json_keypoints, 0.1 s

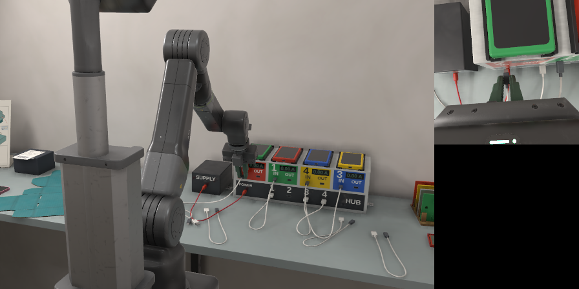R 652 -58 105, 42 0 -91, 0 -100 0, 11. Base. Camera -848 -440 641, 92 29 -27, 31 -95 1
{"arm": {"points": [601.4, -57.4, 213.8, 651.6, -42.2, 104.7, 651.5, -73.6, 104.8]}, "base": [0.0, 0.0, 0.000]}

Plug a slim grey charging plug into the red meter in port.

{"arm": {"points": [602.9, -57.8, 212.5, 652.6, -47.8, 103.3, 652.6, -68.2, 103.3]}}
